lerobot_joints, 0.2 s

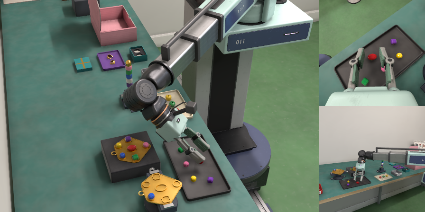R joints 51 83 109 114 48 -96 76, 584 -385 39, 46 61 -65, 80 -60 0, 37. Torso joints 580. Camera 1377 -742 858, -76 23 -61, 29 96 0
{"j1.pos": 50.6, "j2.pos": 82.9, "j3.pos": 109.2, "j4.pos": 113.8, "j5.pos": 48.0, "j6.pos": -95.7, "j7.pos": 75.5, "grip.pos": 38, "t1.pos": 580.3}

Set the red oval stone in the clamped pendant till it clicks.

{"j1.pos": 50.5, "j2.pos": 82.1, "j3.pos": 110.6, "j4.pos": 115.2, "j5.pos": 47.8, "j6.pos": -95.5, "j7.pos": 74.6, "grip.pos": 38, "t1.pos": 580.3}
